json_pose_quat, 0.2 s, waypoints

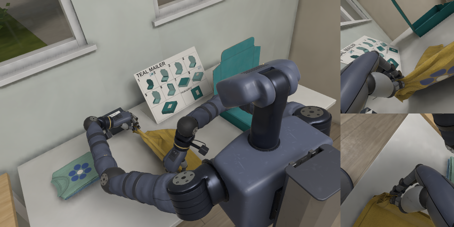R 273 163 111, 2 -18 -98, -12 98 -18, 0, tips 15 37 125, 22 50 126, 7 51 126, -12 47 122, -28 49 109. L 644 207 110, 6 -45 -89, -10 89 -45, 0, tips 16 -41 124, 22 -55 127, 2 -49 125, -12 -47 122, -28 -49 109. Base. Camera -267 367 902, 72 -28 -63, -46 -88 -14
{"right": {"position": [0.273, 0.163, 0.111], "rotation": [0.004, -0.061, 0.994, -0.091], "gripper": 0.000, "thumb": [0.015, 0.037, 0.125], "index": [0.022, 0.050, 0.126], "middle": [0.007, 0.051, 0.126], "ring": [-0.012, 0.047, 0.122], "little": [-0.028, 0.049, 0.109]}, "left": {"position": [0.644, 0.207, 0.110], "rotation": [0.016, -0.056, 0.971, -0.232], "gripper": 0.000, "thumb": [0.016, -0.041, 0.124], "index": [0.022, -0.055, 0.127], "middle": [0.002, -0.049, 0.125], "ring": [-0.012, -0.047, 0.122], "little": [-0.028, -0.049, 0.109]}, "base": [0.000, 0.000, 0.000]}

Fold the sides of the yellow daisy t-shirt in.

{"right": {"position": [0.273, 0.183, 0.090], "rotation": [0.006, -0.059, 0.993, -0.100], "thumb": [0.022, 0.080, 0.099], "index": [0.018, 0.025, 0.112], "middle": [0.005, 0.038, 0.118], "ring": [-0.012, 0.048, 0.122]}, "left": {"position": [0.644, 0.229, 0.089], "rotation": [0.017, -0.055, 0.970, -0.237], "thumb": [0.022, -0.082, 0.099], "index": [0.018, -0.024, 0.111], "middle": [0.005, -0.038, 0.118], "little": [-0.028, -0.050, 0.109]}}
